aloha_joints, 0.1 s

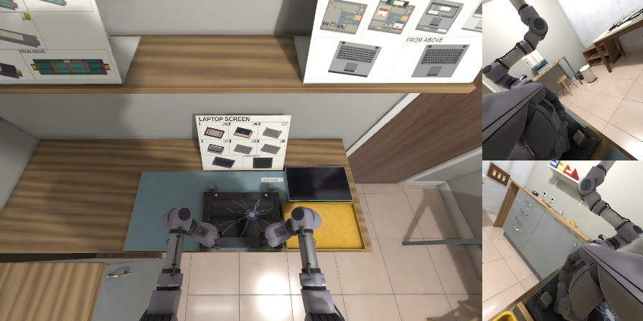R joints -7 -1 91 49 -105 -107, 249 -116 37, -13 26 -96, -35 89 29, 1, tips 15 33 108, 21 54 109, 5 44 65, -12 41 58, -27 39 53. L joints -7 -2 92 48 -105 -107, 249 116 38, -13 -26 -96, 35 89 -29, 0, tips 14 -34 109, 22 -55 110, 5 -44 64, -12 -42 57, -27 -39 52. Torso joints 675. Base. Head 0 64. Camera 222 0 917, 43 0 -90, 0 -100 0
[-0.128, -0.028, 1.602, 0.844, -1.833, -1.867, 0.00, 0.014, -0.034, 0.109, 0.022, -0.055, 0.110, 0.005, -0.044, 0.064, -0.012, -0.042, 0.057, -0.027, -0.039, 0.052, -0.125, -0.026, 1.597, 0.848, -1.834, -1.868, 0.01, 0.015, 0.033, 0.108, 0.021, 0.054, 0.109, 0.005, 0.044, 0.065, -0.012, 0.041, 0.058, -0.027, 0.039, 0.053, 0.675, 0.000, 0.000, 0.000, 0.001, 1.121]

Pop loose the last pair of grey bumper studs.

[-0.121, -0.021, 1.591, 0.865, -1.836, -1.863, 0.00, 0.017, -0.046, 0.103, 0.021, -0.043, 0.102, 0.005, -0.044, 0.063, -0.012, -0.042, 0.056, -0.027, -0.040, 0.051, -0.119, -0.019, 1.588, 0.869, -1.837, -1.865, 0.00, 0.016, 0.041, 0.104, 0.020, 0.046, 0.104, 0.005, 0.045, 0.063, -0.011, 0.041, 0.057, -0.027, 0.039, 0.052, 0.675, 0.000, 0.000, 0.000, 0.001, 1.121]
